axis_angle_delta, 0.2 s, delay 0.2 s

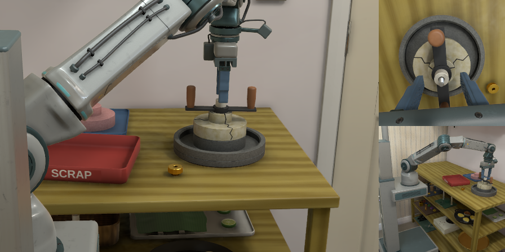R 556 -392 139, 0 0 -100, -100 7 0, 56. Base. Camera -789 -176 519, 94 -10 -32, -10 -99 2

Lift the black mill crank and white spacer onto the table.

position: 0.1 0.0 -2.5; rotation: -0.68 -0.73 -0.03 0.1
base: 0.0 0.0 0.0
